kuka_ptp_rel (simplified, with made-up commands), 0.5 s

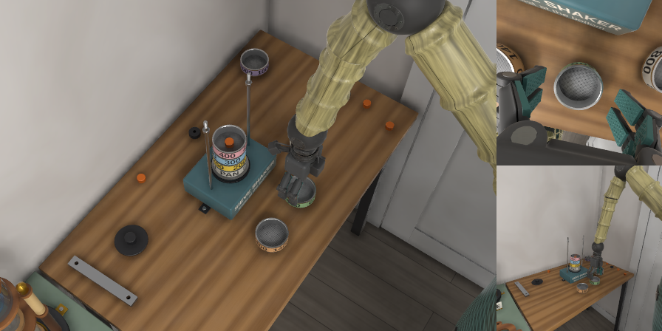R joints 136 11 -12 124 -2 -11 3, 570 -368 64, 0 -1 -100, -29 -96 1, 98. Torso joints 608. Camera 444 425 1458, 16 -49 -86, -95 -32 0

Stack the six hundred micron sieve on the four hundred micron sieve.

PTP_REL {A1 -1.10, A2 0.31, A3 0.12, A4 -0.15, A5 -0.05, A6 0.95, A7 -0.07}
